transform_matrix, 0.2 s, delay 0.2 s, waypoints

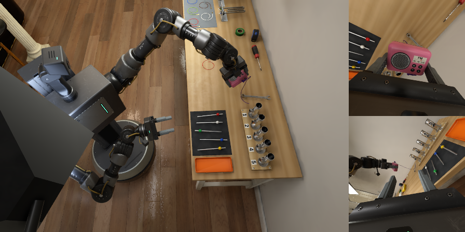R 443 247 173, 54 84 -2, 49 -33 -81, 60. L 538 640 227, 31 29 -90, 31 87 39, 89. Camera 766 16 1063, -34 28 -90, 72 69 -6
right matrix: 0.684 0.488 0.542 0.443 -0.428 -0.332 0.840 0.247 0.590 -0.807 -0.018 0.173; gripper: 0.060
left matrix: -0.899 0.308 0.311 0.538 0.399 0.869 0.293 0.640 -0.180 0.388 -0.904 0.227; gripper: 0.089

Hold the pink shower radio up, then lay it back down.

right matrix: 0.685 0.490 0.539 0.443 -0.428 -0.328 0.842 0.248 0.590 -0.807 -0.015 0.173
left matrix: -0.967 -0.073 0.245 0.539 0.010 0.947 0.321 0.673 -0.256 0.313 -0.915 0.147; gripper: 0.080
